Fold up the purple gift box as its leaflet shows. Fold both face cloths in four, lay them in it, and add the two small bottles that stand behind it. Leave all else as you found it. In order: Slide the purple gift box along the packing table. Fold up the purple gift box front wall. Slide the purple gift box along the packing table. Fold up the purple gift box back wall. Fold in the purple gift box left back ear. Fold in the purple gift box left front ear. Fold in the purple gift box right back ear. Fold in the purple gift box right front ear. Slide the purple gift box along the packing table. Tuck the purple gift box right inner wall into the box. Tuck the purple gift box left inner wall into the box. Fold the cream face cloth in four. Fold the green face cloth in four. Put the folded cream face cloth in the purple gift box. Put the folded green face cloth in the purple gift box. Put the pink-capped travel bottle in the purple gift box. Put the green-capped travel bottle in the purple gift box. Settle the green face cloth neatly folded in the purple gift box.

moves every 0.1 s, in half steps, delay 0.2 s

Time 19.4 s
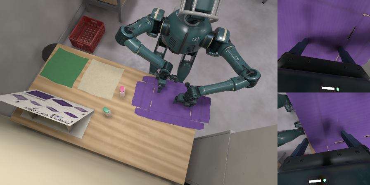C570 R548768366499600496478495402110e487685401 L585768330500600499598499478101e656694346

R499502494
R500502500
R500502500
hold
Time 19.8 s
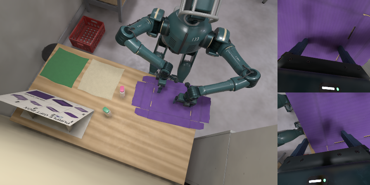C570 R548768365499600496478496402110e487685400 L585768330500600499598499478101e656694346

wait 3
R500502497
R499502494
R498502493
R498500493
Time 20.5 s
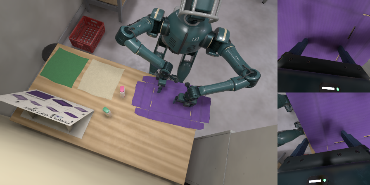C570 R548768366499600496478495402110e487685401 L585768330500600499598499478101e656694346

R498502493
hold
hold
R499500494
R499500492
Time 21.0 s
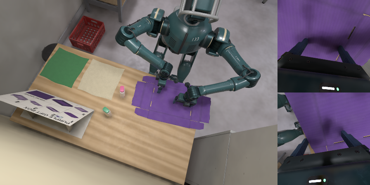C570 R548768365499600496478496402110e487686400 L585768330500600499598499478101e656694346

hold
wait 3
R499496494
R499492494
R500490493
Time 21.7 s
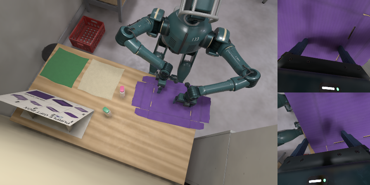C570 R548768365499600496479496402110e487686400 L585768330500600499598499479101e656694346

R500488493
R499484492
R498486496
R498486493
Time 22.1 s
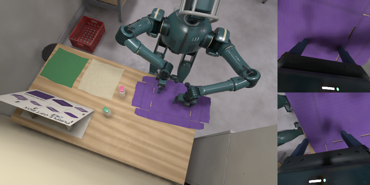C570 R548765364499600495478495402110e487685401 L585768330500600499598499479101e656694346

R497486490
R497486488
R498486486
R498486486
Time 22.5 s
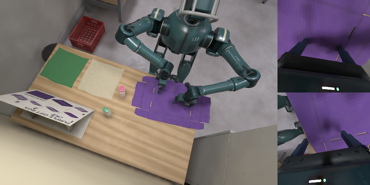C570 R547762363499600495478495402110e487684402 L585768330500600499598499479101e656694346

R498488486
R496490485
R497494488
hold
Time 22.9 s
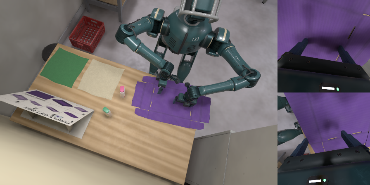C570 R547759360499600495478495403110e488683402 L585768330500600499598499479101e656694346

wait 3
L502520504
L504520508
L506520515
L507520520
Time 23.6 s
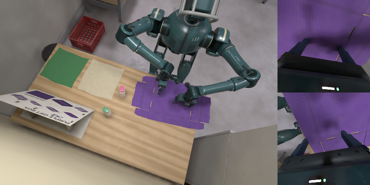C570 R547758359499600495478495403110e488683402 L585768330500600499598499479101e656694346

L509520522
L510520520
L508522519
L508522516
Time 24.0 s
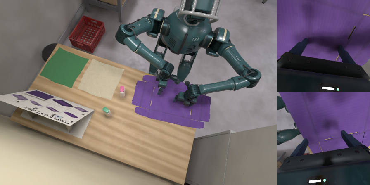C570 R547758359499600496478495402110e488683402 L586768332500600499598500478101e657694346

L508522516
hold
hold
hold
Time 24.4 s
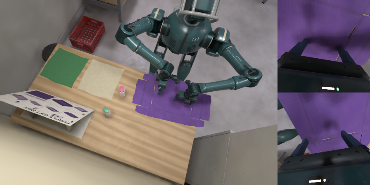C570 R547758359499600495478495403110e488683402 L587768334500600498598499478101e658693347

hold
R502500507496500499500
R504498515489500502500
R505498524482500504500
R506498529478502506500
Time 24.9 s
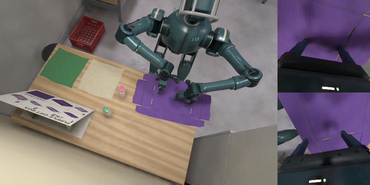C570 R547758361499600492478491403110e487682403 L587768334500600498598500478101e658693347

R508498533475502506500
R508498533475500506500
R508498533476500505500
R507498530478500506500
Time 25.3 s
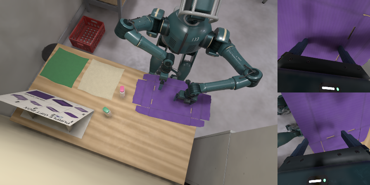C570 R548757366495597476478476405110e487678406 L587768334500600498598500478101e658693347

R506508522481500506500
R503520510485500504500
R500530497493500502500e515504484
R497536488499500502500e513512480
